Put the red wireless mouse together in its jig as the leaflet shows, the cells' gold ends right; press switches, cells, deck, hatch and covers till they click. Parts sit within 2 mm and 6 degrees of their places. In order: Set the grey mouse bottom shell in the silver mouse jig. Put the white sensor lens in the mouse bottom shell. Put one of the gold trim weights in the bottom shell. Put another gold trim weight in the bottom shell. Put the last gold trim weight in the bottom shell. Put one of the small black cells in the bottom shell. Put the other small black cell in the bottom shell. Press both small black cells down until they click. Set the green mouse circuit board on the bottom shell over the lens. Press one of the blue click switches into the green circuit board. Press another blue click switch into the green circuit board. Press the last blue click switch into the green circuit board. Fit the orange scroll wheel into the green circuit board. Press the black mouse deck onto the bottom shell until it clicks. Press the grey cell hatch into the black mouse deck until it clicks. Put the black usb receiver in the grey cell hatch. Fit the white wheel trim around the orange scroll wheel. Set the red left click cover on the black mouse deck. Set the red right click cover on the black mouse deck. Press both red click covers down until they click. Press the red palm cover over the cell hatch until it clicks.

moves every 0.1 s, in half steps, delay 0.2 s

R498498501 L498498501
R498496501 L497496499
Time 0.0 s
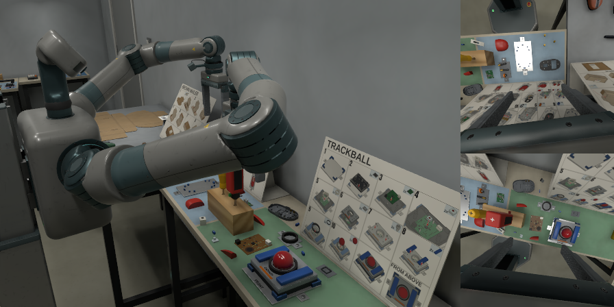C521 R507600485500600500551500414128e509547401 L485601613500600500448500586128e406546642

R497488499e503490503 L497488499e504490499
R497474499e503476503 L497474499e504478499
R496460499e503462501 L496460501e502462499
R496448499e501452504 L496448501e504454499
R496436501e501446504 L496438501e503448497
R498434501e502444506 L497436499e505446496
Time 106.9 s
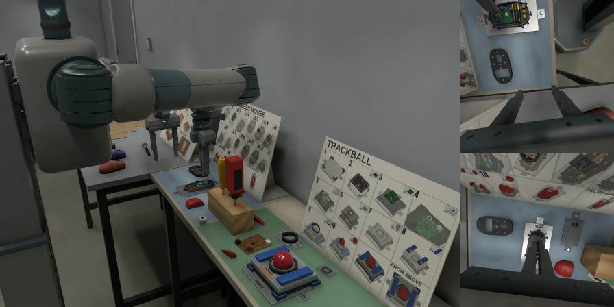C521 R474647589500600500544500410006e505550515 L431645628500600500412500452076e356548653

hold
R499500496
R499502496
R499506496
R499510498
R499512498
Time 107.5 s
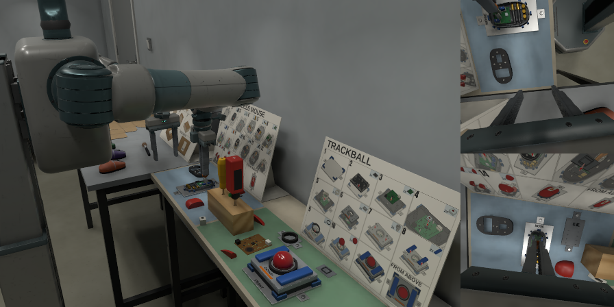C521 R473647589500600500544500410006e505551515 L431645628500600500412500452076e356548653

R499512498
R499510496
R499510496
R499508496
R499506498
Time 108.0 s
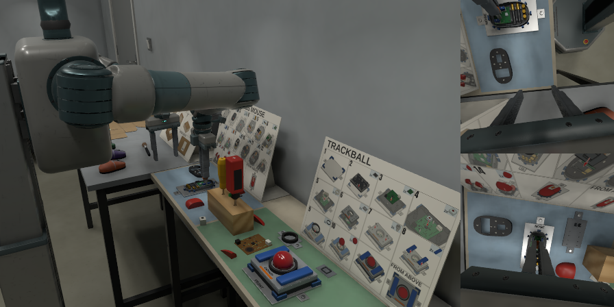C521 R473650589500600500544500410006e505552515 L431645628500600500412500452076e356548653

hold
hold
R499498498500500500510
R499498496500500500507
hold
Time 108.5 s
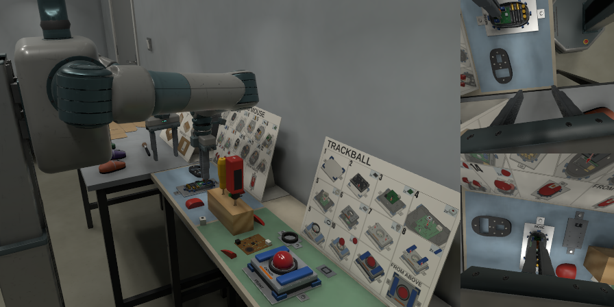C521 R473651589500600500544500410006e504553515 L431645628500600500412500452076e356548653

R499494496
R499486498
R501474496 L501498496
R509460489 L509498497
R522454476500500500518 L523500494
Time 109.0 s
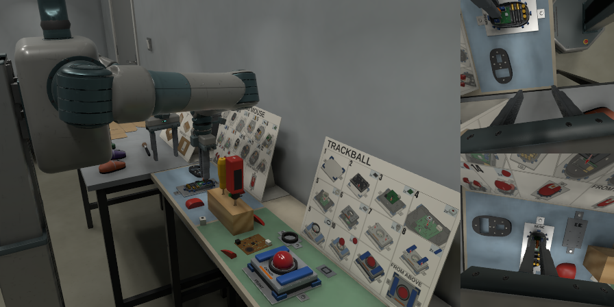C521 R473650589500600500544500410013e504553515 L431645628500600500412500452076e356548653

R550460452e541464459 L548500493
R574474429 L575502490
R596488409500498500500 L599504488
R607496397 L613506486
R609500388e569488389 L611510487
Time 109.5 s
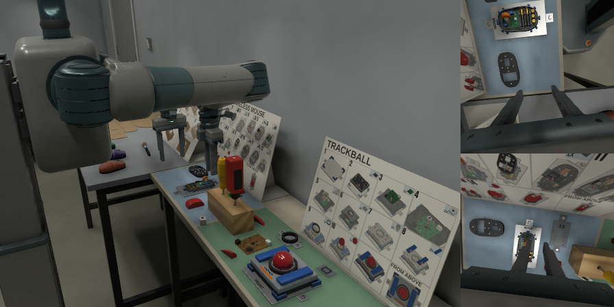C521 R482643581500600500544500410031e511547508 L440646627500600500412500452076e363550654

R607500385500498500500e563486384 L597514489
R602500382e556486383 L569526492
R599500379e549490381 L542534493
R593502374497498499500e542490379 L519534494
R591502373e535494377 L507524496
